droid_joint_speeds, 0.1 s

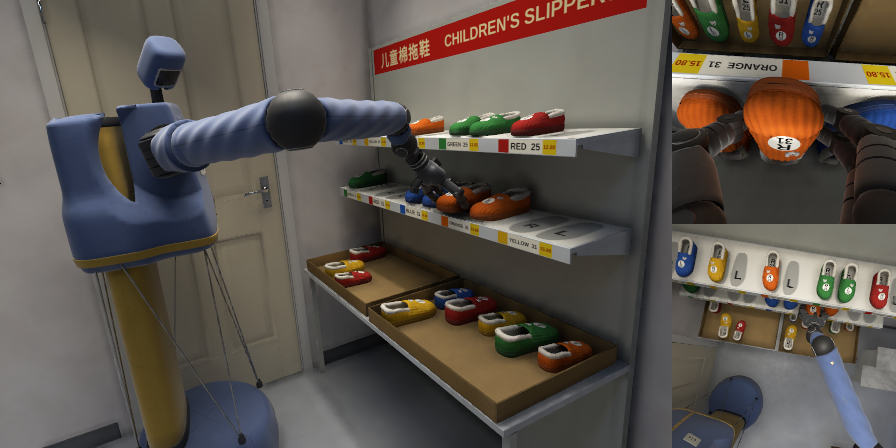R joints 104 63 -104 107 -52 -19 32, 905 -412 426, 65 8 -75, -12 99 0, 79, tips 0 -51 176, 15 50 178, -15 52 178. Torso joints 668. Base. Camera 172 -1548 729, 27 93 -26, 95 -31 -9

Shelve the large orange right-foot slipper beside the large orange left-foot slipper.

[-0.06, -0.17, -0.02, -0.27, 0.10, 0.06, -0.08, 0.58, 0.000, 0.000, 0.000, 0.000, 0.000, 0.000, 0.000, 0.000, 0.000, -0.008, 0.000, 0.000, 0.00]
